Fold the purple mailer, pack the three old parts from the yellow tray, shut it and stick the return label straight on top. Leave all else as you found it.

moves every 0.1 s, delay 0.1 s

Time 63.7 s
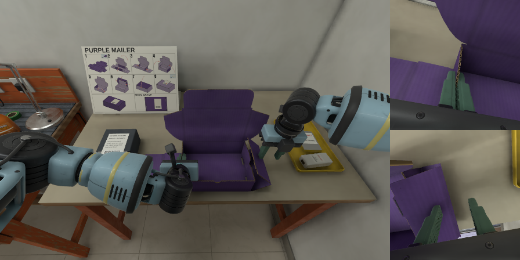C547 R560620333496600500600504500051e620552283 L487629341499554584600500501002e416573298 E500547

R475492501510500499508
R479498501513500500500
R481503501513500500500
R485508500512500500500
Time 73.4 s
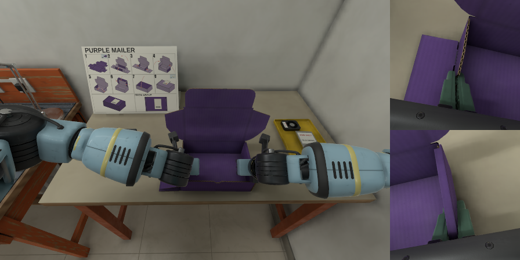C547 R545636333499585553600501501009e616565284 L488632333498584555600503500005e417559302 E500547

L501469500e497480502
L501462500e496475502
L501464501e497478501
L500478501
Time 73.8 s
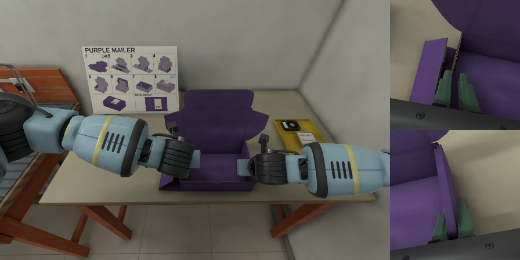C547 R545637333500585553600500501009e616565284 L488620333497584554600503500012e416551303 E500547

hold
hold
hold
hold
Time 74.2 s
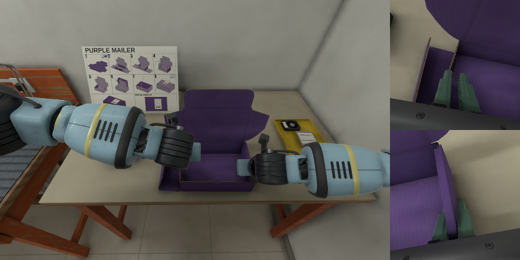C547 R545637333500585553600500501009e616565284 L488615333497584554600503500012e416548303 E500547

L492491501500500490513
L484483501500499479535
L479483501500499474500
L480488501500500473540e441509467
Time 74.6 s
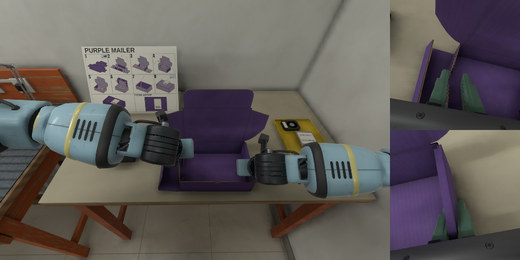C547 R545637333500585553600500501009e616565284 L485611333509584554599489501028e405549299 E500547

R502505501502501501500 L480493501500500473500e443512461
R502505501502501503500 L479497501500500472533e448517456
R502505501502501505500 L479501501500500472500e455517455
R502505501502501506500 L479506501500500474520
